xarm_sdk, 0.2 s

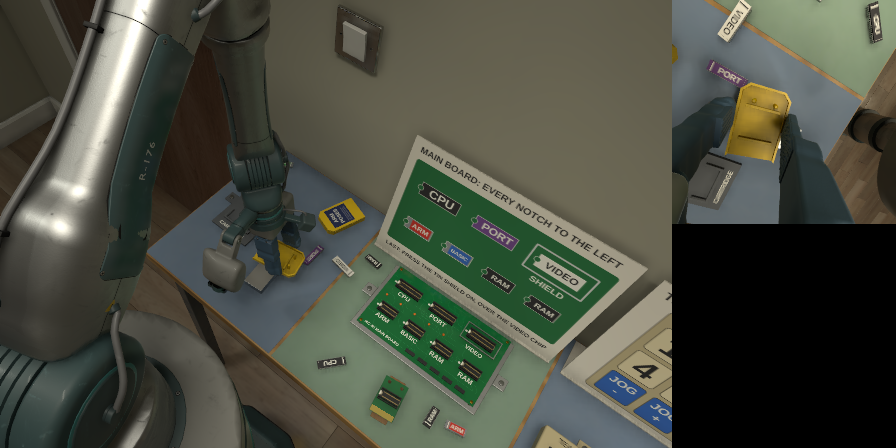R 391 53 60, -8 -16 -98, -98 -14 11, 56. Camera 62 -248 868, 49 27 -83, 56 -82 7
arm.set_servo_cartesian([391.2, 52.7, 59.8, 173.8, -8.6, -80.9])
arm.set_gripper_position(525)

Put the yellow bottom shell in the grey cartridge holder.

arm.set_servo_cartesian([408.6, 74.5, 59.9, 174.8, -8.4, -66.0])
arm.set_gripper_position(434)
